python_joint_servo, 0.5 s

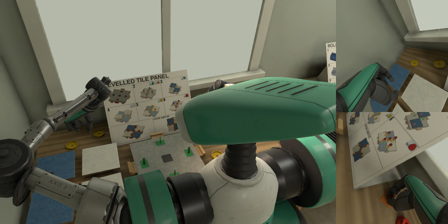R joints 100 30 -124 46 -35 40 131, 690 -229 23, 0 0 -100, 74 67 0, 0, tips 15 39 125, 24 53 126, 7 55 126, -10 40 63, -21 39 57. L joints 132 61 -116 109 70 -99 104, 507 341 217, 1 1 -100, -47 -88 -1, 15, tips 15 -26 124, 15 -68 125, 6 -44 74, -10 -40 66, -21 -39 59. Torso joints 247. Base. Camera -228 250 798, 76 -25 -60, -32 -95 0
right.servo_j([1.744, 0.516, -2.159, 0.805, -0.619, 0.698, 2.287])
right.gripper.move(0.000)
right.move_thumb(0.015, 0.039, 0.125)
right.move_index(0.024, 0.053, 0.126)
right.move_middle(0.007, 0.055, 0.126)
right.move_ring(-0.010, 0.040, 0.063)
right.move_little(-0.021, 0.039, 0.057)
left.servo_j([2.298, 1.061, -2.031, 1.905, 1.229, -1.729, 1.814])
left.gripper.move(0.015)
left.move_thumb(0.015, -0.026, 0.124)
left.move_index(0.015, -0.068, 0.125)
left.move_middle(0.006, -0.044, 0.074)
left.move_ring(-0.010, -0.040, 0.066)
left.move_little(-0.021, -0.039, 0.059)
torso.move(0.247)
base.move(0.000, 0.000, 0.000)

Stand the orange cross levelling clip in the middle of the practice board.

right.servo_j([1.777, 0.514, -2.198, 0.818, -0.587, 0.701, 2.289])
right.move_thumb(0.016, 0.046, 0.122)
right.move_index(0.023, 0.049, 0.125)
right.move_middle(0.006, 0.051, 0.124)
right.move_ring(-0.011, 0.041, 0.059)
right.move_little(-0.021, 0.041, 0.054)
left.servo_j([2.292, 1.062, -2.034, 1.906, 1.226, -1.725, 1.817])
torso.move(0.249)
